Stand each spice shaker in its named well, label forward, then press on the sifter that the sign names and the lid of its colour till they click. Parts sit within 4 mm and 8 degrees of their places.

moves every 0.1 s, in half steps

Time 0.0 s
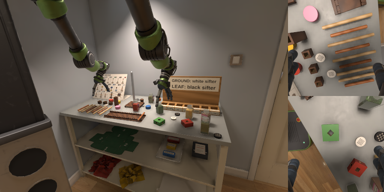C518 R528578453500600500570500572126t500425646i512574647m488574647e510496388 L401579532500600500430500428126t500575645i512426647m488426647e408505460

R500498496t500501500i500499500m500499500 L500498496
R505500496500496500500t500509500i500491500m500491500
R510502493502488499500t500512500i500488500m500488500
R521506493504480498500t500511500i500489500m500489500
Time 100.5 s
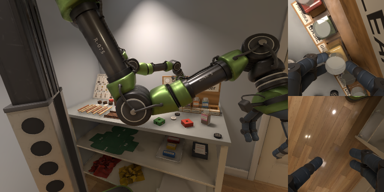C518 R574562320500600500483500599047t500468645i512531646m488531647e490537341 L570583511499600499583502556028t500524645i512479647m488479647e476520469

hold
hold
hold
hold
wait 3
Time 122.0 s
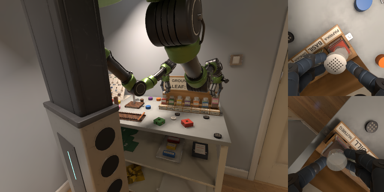C518 R631584485499600500409499458028t500477646i512522646m488522647e565539408 L542582522500600501456500590033t500526645i512476647m488475646e484553455

R498518495504502498500
R496518495
R497518497
R497518497
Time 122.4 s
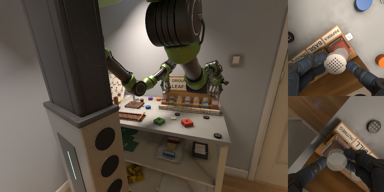C518 R631587484499600501409500459028t500477646i512522646m488522647e564541407 L542582522500600501456500590033t500526645i512476647m488475646e484553455

R497512499
hold
hold
hold
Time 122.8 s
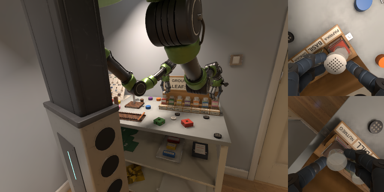C518 R631589484499600501409500459028t500477646i512522646m488522647e564541406 L542582522500600501456500590033t500526645i512476647m488475646e484553455

hold
R499510498500498500500 L514490492500502500500
R499522498t500504499i500497499m500496499 L532482484500504500500
R499522498t500501500i500499500m500499500 L560476473500510500500
R498514496t500499500i500501500m500501500 L579480467498514501500
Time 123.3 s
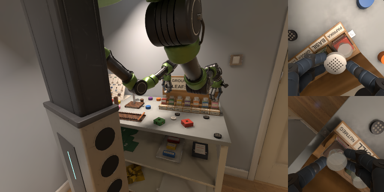C518 R631592484499600501409500458028t500477646i512522646m488522647e564541406 L545581521500600501458500591033t500526645i512476647m488475646e487551455

R499504498499500498500t500498500i500502500m500502500 L599484461498518501500
R497496497t500497500i500503500m500503500 L604490458497518499500
R497478499t500496500i500504500m500505500 L594496460497516499500
R497458499t500494500i500506500m500507500 L578504468499512498500
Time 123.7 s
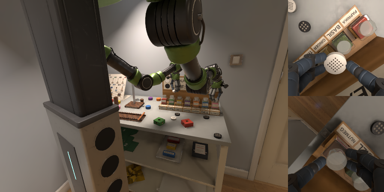C518 R631592484500600501409500458034t500474646i512525647m488525647e564541406 L563579514500600499467501595033t500526645i512476647m488475646e497543454

R497446499i500504500 L549512478499510498500
R497448497i500503500m500503500 L527516486
R495464498t500495500i500505500m500505500 L510516493
L505514496500502500500
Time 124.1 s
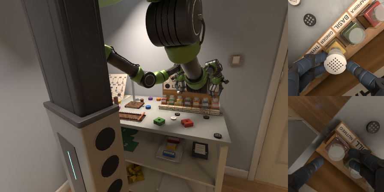C518 R631585484500600501409500458043t500469646i512529647m488530647e564540407 L570581511500600499472501596033t500526645i512476647m488475646e500540453

R497498499 L502510499
R497506499
R499510498
R497510499
